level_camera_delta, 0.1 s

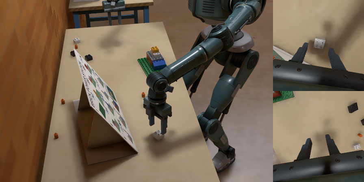R -151 806 1791, 0 100 0, -96 0 -28, 39. L 42 923 1064, 0 100 0, 63 -1 -78, 58. Base. Camera 977, -3 58 82, 100 4 0

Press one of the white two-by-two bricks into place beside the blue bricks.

R500500500 L504522501500499500493 B500500500
